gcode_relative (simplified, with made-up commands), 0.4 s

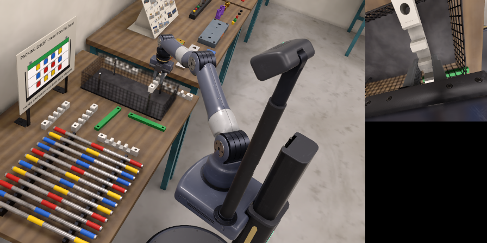R 640 -309 956, 0 0 -100, -96 -28 -1, 24. Base. Camera -265 1123 2137, 34 -69 -64, -79 -58 21

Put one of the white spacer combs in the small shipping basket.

G91 G1 X0.0 Y0.4 Z-41.7 A0.0 B0.0 C0.0 S0.2
